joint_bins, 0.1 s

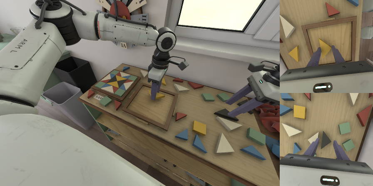R joints 110 36 -116 76 -64 78 -58, 553 -227 66, -1 12 -99, 100 2 0, 63. L joints 110 27 -109 93 108 -80 151, 478 116 66, 0 0 -100, -100 1 0, 48. Torso joints 294. Base. Head 27 46. Camera 141 37 424, 62 31 -72, 45 -89 0

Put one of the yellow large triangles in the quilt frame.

128 128 128 128 128 128 128 125 128 128 128 128 128 128 128 84 128 128 128 128 128 128
